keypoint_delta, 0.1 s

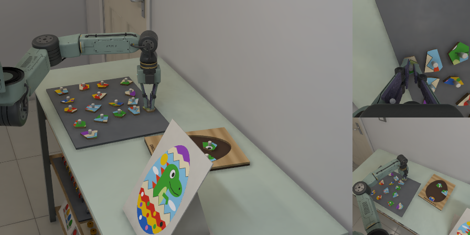R -86 908 1812, 0 100 0, -99 0 -14, 10. Base. Camera 1766, 1 47 88, 100 -2 0

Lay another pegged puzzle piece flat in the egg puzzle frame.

R500490500491500499509500501
